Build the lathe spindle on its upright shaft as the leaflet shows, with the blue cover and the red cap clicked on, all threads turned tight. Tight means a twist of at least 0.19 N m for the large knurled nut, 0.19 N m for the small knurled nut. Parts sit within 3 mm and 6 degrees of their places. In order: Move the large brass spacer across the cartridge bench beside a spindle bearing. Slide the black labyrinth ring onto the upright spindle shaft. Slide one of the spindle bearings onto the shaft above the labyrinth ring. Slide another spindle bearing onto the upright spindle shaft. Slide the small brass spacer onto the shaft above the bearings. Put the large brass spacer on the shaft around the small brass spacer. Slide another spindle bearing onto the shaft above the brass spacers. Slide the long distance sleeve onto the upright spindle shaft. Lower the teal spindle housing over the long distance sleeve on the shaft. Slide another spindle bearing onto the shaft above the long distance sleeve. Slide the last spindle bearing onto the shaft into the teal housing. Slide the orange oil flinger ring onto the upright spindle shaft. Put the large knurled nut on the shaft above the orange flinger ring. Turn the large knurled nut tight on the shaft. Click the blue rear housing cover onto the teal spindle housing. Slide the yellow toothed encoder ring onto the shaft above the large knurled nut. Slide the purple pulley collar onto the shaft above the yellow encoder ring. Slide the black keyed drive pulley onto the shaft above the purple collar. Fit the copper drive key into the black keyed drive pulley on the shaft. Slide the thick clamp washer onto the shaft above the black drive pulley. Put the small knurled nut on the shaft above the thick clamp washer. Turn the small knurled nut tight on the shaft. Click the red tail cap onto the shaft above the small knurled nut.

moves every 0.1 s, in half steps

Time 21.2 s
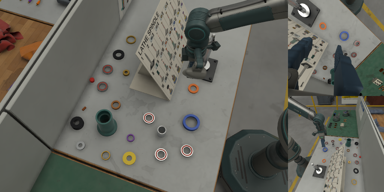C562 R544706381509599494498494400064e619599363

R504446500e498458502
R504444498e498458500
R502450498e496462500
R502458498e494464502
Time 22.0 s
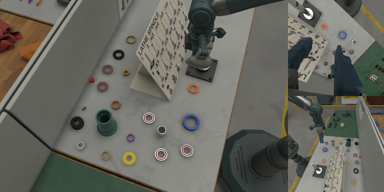C562 R544692381508599494498494400064e619582363

hold
hold
hold
B502498500
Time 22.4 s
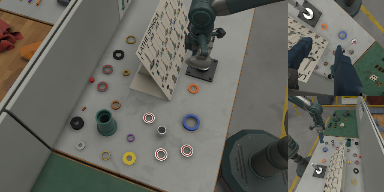C562 R545692381509599494498494400064e619583363

B508493500
B516486500
B525478500
B533471499
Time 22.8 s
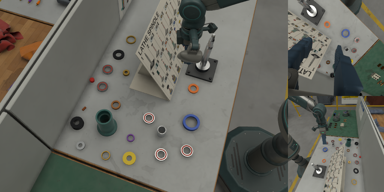C562 R536692388508599494498495400064e612583369

B540465499
B545461500
B547458500
B548457499
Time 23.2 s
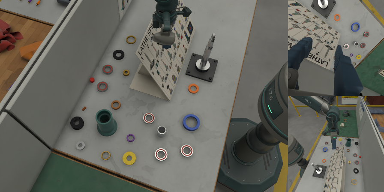C562 R517692407509599494498494400064e594583386

B547458499
B545461499
B540465500
B534470500
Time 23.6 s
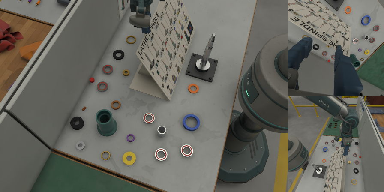C562 R500692422509599494498494400064e575582404

B527477500
B518484499
B508492500
hold
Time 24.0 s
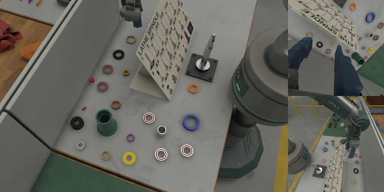C562 R492692430509599494498494400064e567582411

hold
hold
hold
hold
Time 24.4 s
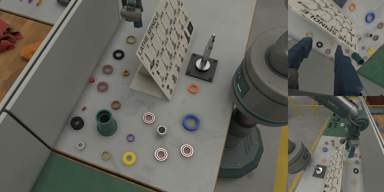C562 R492692430509599494498494400064e567583411

hold
hold
R496514510
R489534526
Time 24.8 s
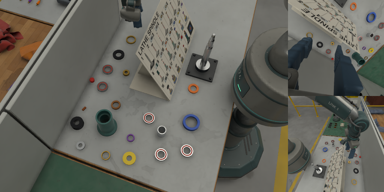C562 R492694431509599494498494400064e566584412

R483554541498500502500
R481566549
R482580557
R484590561498500502500
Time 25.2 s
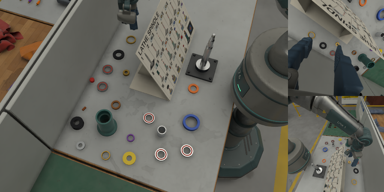C562 R487710443508599493498493400064e559594419

R486594560
R488594560500498504500
R490594558500498506500
R491596558
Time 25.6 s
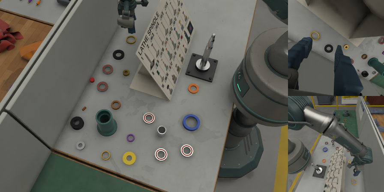C562 R484731456506599491499491400064e551611429

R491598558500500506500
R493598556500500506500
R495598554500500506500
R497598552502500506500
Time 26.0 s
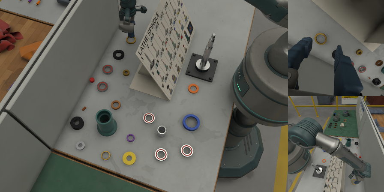C562 R482754469503599490499490400064e548631438

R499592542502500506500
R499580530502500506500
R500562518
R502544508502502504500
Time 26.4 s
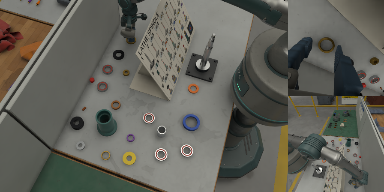C562 R481770476501600491500491400064e547649443

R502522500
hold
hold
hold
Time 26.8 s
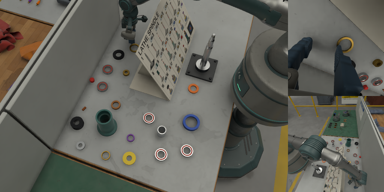C562 R481772476500600491499491400064e547651443

hold
hold
hold
R505498482500502500500
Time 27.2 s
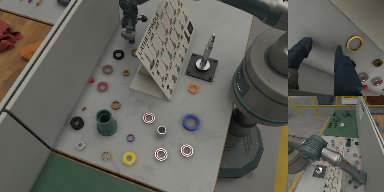C562 R481772475500600491499491400064e547651443

R511498464500506500500
R514496445500512500500
R517496435500514500500
R519496432500514500500
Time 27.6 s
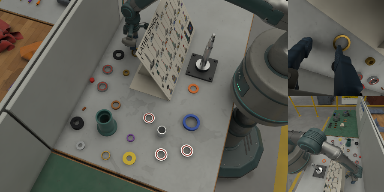C562 R484773463499600491490491401064e545643439

R517498436500514500500
R515498446500512500500
R510496460500508500500
R506496479500504500500
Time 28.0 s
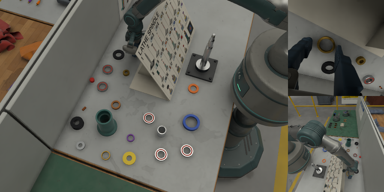C562 R486773453498600492483492402064e544637434

hold
hold
hold
R502508502
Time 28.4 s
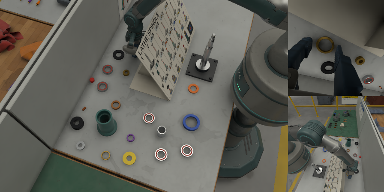C562 R487773453498600492482492402064e544636433

R503518505
R503524504
R502522500
R502514498
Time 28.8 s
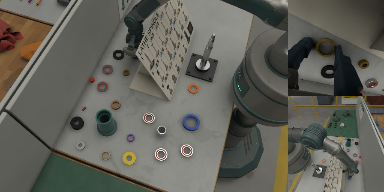C562 R487777454498600492482491402064e543641434

R502510498500500500482
hold
hold
hold
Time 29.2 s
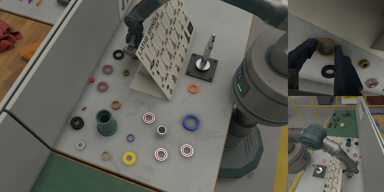C562 R487777454498600492482492402054e543641434

hold
hold
R501510496498500500492
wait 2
R501488496
R500468490498498498500
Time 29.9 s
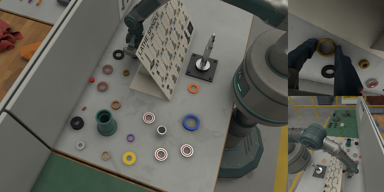C562 R486777454498600492482491402053e543641434

R490448469500494498500
R481444445501488496500
R471456420501482494500
R465472402499480494500
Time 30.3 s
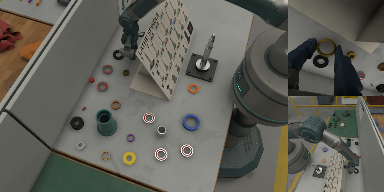C562 R482767443502600491490492401053e542634426

R464482395498478496500
R468486394498478496500
R477490393498478496500
R483492390500480498500
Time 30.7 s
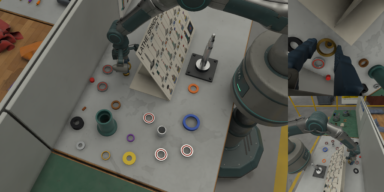C562 R475765423506599491504491401053e537635412

R492498387500482500500
R502500388500482500500
R512504389498484502500
R519508392497484504500
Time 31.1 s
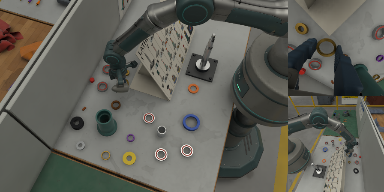C562 R474765396508599493520491402053e536634397

R530510394499484504500
R537512400499486506500
R543518414496488507500
R542522433496490505500
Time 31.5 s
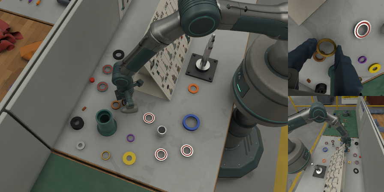C562 R482769374505600493531492405053e537630384

R531530461499494504500
R518534483
R508522496
hold
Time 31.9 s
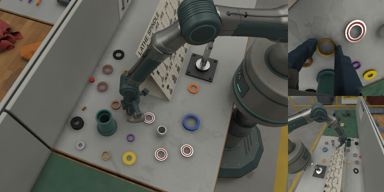C562 R486776368503600492533492406053e537633380

R502496501
hold
hold
hold
R503496503
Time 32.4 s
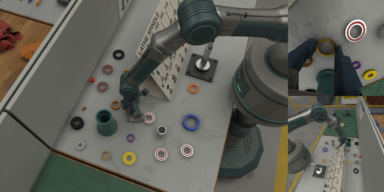C562 R486776368503600492533492406053e537633380

R503496505
hold
hold
hold
R502500501499500502500
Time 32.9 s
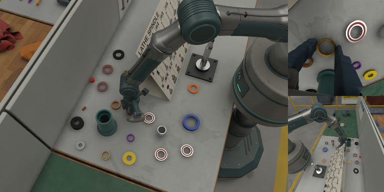C562 R486776369503600492533492406053e537633380

R500504500
R502508501
R502508501498500499511
hold
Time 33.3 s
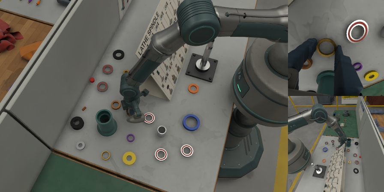C562 R486777369503600492533491406055e536634380

hold
hold
R502498501
R503496499
R503494497
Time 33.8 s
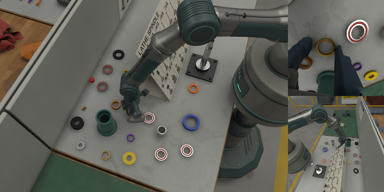C562 R486777369503600491533491406064e536634380

R503494497
R503496499
hold
hold
R501474503
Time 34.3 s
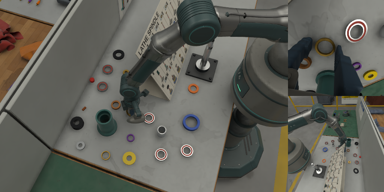C562 R486777368503600491533491406064e536634380

R497454508
R483450532501498498500
R469462561502498494500
R460478588503500492500
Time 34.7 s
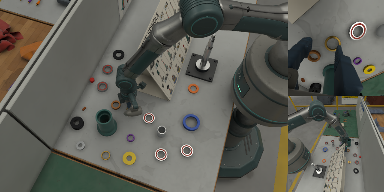C562 R482768375505600492534491406064e537629385

R460488603503500492500
R468492612502500494500
R478492615501500498507
R482494616
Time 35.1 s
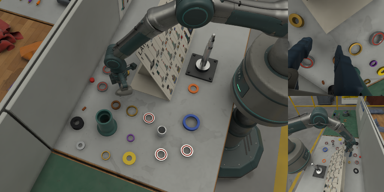C562 R475766398509599493533490406064e536635399

R484494615497502501500
R486498614497502501500
R487498616499500504500
R490502615501500504500
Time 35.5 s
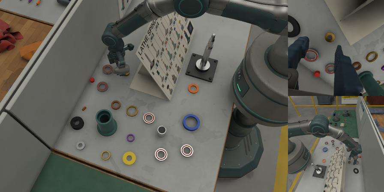C562 R471766421508599491533488406071e537641414

R488506612501502504500
R486512599500500506500
R486516582
R491526552503500505500
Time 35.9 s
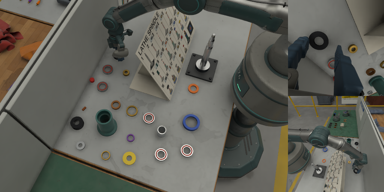C562 R468769446505599490533489406071e539652426

R496532524
R500520506501500503500
R503506499
hold
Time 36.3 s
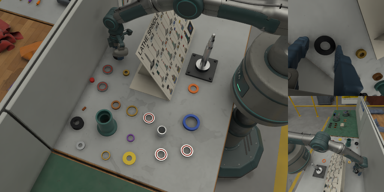C562 R467774450503599490533490406071e540658428

hold
hold
hold
R503496497
R502494494
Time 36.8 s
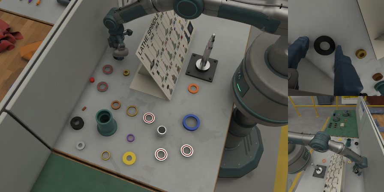C562 R467774450503599490533490406071e540658428

hold
R503496497
hold
hold
R504504501
